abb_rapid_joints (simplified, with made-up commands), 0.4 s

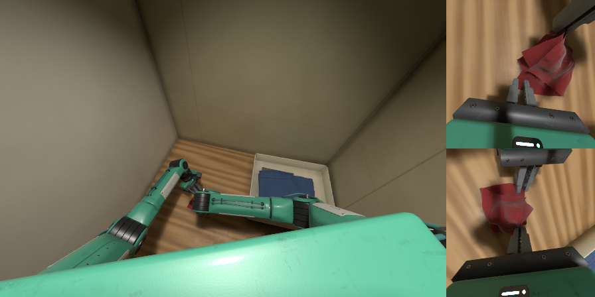R joints 28 12 -79 88 10 -84 23, 443 10 77, 33 -10 -94, 75 -58 32, 3. L joints 28 4 -33 49 45 -81 -112, 538 64 16, -28 -36 -89, -79 61 0, 11. Torso joints 921. Base. Head -9 52. Camera 129 -11 905, 61 -9 -79, -15 -99 0
T_ROB_R: MoveAbsJ [28.0,12.3,-78.8,88.5,9.7,-84.1,22.6], v10, fine, tool0;
T_ROB_R: g_MoveTo 3.2;
T_ROB_L: MoveAbsJ [27.9,3.8,-33.1,48.9,45.3,-80.7,-111.6], v10, fine, tool0;
T_ROB_L: g_MoveTo 10.9;
Set_torso [921.1];
Set_base [0.0,0.0,0.0];
Set_head [-8.6,51.7];

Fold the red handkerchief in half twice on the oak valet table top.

T_ROB_R: MoveAbsJ [27.9,12.8,-78.7,90.8,9.7,-86.0,22.8], v30, fine, tool0;
T_ROB_R: g_MoveTo 6.0;
T_ROB_L: MoveAbsJ [27.9,3.7,-33.1,48.5,45.3,-80.5,-111.7], v10, fine, tool0;
Set_head [-8.5,51.8];
